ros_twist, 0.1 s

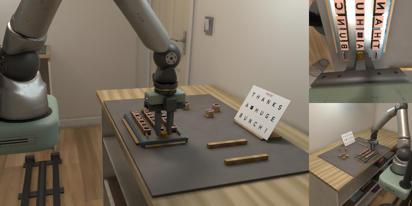R 434 -181 48, 0 0 -100, 100 7 0, 23. Base. Camera 138 -979 411, 30 90 -31, 95 -31 3

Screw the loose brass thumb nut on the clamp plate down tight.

twist: {linear: {x: 0.000, y: 0.000, z: 0.000}, angular: {x: -0.01, y: 0.02, z: -1.93}}
gripper: {position: 0.016}
cmd_vel: {linear: {x: 0.000, y: 0.000}, angular: {z: 0.00}}
